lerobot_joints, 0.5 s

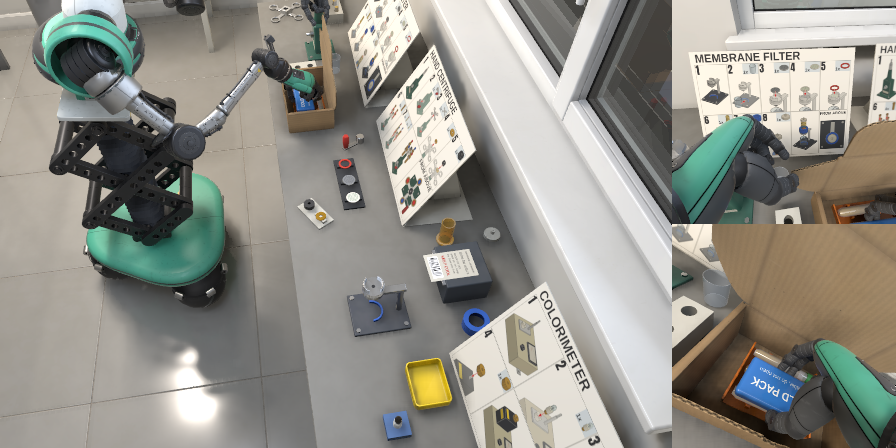R joints 41 14 -39 95 13 -77 45, 575 -27 805, 0 17 -99, 100 -1 0, 51, tips 14 14 124, 24 80 126, 6 80 126, -10 43 56, -22 41 51. L joints 52 29 -23 93 44 -71 49, 654 143 962, 12 -56 -82, -98 -20 -1, 11, tips 15 -29 124, 15 -65 126, 6 -44 74, -10 -40 66, -21 -39 60. Torso joints 219. Base. Camera 462 -1426 1933, 9 61 -78, 99 -16 -1
{"right_j1.pos": 40.8, "right_j2.pos": 14.0, "right_j3.pos": -39.0, "right_j4.pos": 95.0, "right_j5.pos": 13.1, "right_j6.pos": -77.5, "right_j7.pos": 44.8, "right_grip.pos": 53, "right_thumb_x.pos": 14.4, "right_thumb_y.pos": 14.2, "right_thumb_z.pos": 124.1, "right_index_x.pos": 23.6, "right_index_y.pos": 80.1, "right_index_z.pos": 125.5, "right_middle_x.pos": 6.2, "right_middle_y.pos": 80.2, "right_middle_z.pos": 125.9, "right_ring_x.pos": -9.9, "right_ring_y.pos": 42.9, "right_ring_z.pos": 55.9, "right_little_x.pos": -21.8, "right_little_y.pos": 41.4, "right_little_z.pos": 51.2, "left_j1.pos": 51.8, "left_j2.pos": 28.7, "left_j3.pos": -23.5, "left_j4.pos": 92.7, "left_j5.pos": 43.5, "left_j6.pos": -71.4, "left_j7.pos": 49.3, "left_grip.pos": 11, "left_thumb_x.pos": 15.2, "left_thumb_y.pos": -28.6, "left_thumb_z.pos": 124.5, "left_index_x.pos": 15.2, "left_index_y.pos": -65.1, "left_index_z.pos": 125.7, "left_middle_x.pos": 6.2, "left_middle_y.pos": -43.6, "left_middle_z.pos": 74.2, "left_ring_x.pos": -9.9, "left_ring_y.pos": -40.5, "left_ring_z.pos": 65.6, "left_little_x.pos": -21.5, "left_little_y.pos": -39.3, "left_little_z.pos": 59.6, "t1.pos": 219.2, "forward.pos": 0.0, "left.pos": 0.0, "turn_left.pos": 0.0}

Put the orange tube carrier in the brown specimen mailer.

{"right_j1.pos": 40.5, "right_j2.pos": 14.0, "right_j3.pos": -39.2, "right_j4.pos": 94.8, "right_j5.pos": 12.8, "right_j6.pos": -77.0, "right_j7.pos": 44.9, "right_grip.pos": 39, "right_thumb_x.pos": 14.1, "right_thumb_y.pos": 14.0, "right_thumb_z.pos": 124.0, "right_index_x.pos": 22.7, "right_index_y.pos": 79.9, "right_index_z.pos": 125.5, "right_middle_x.pos": 6.3, "right_middle_y.pos": 78.9, "right_middle_z.pos": 125.7, "right_ring_x.pos": -10.0, "right_ring_y.pos": 43.2, "right_ring_z.pos": 55.8, "right_little_x.pos": -21.1, "right_little_y.pos": 40.6, "right_little_z.pos": 51.9, "left_j1.pos": 51.9, "left_j2.pos": 28.6, "left_j3.pos": -23.5, "left_j4.pos": 92.6, "left_j5.pos": 43.6, "left_j6.pos": -71.4, "left_j7.pos": 49.3, "left_grip.pos": 11, "left_thumb_x.pos": 15.3, "left_thumb_y.pos": -28.5, "left_thumb_z.pos": 124.4, "left_index_x.pos": 15.0, "left_index_y.pos": -64.9, "left_index_z.pos": 125.6, "left_middle_x.pos": 6.0, "left_middle_y.pos": -43.9, "left_middle_z.pos": 73.6, "left_ring_x.pos": -9.9, "left_ring_y.pos": -40.4, "left_ring_z.pos": 65.5, "left_little_x.pos": -20.8, "left_little_y.pos": -39.4, "left_little_z.pos": 59.2, "t1.pos": 219.1, "forward.pos": 0.0, "left.pos": 0.0, "turn_left.pos": 0.0}
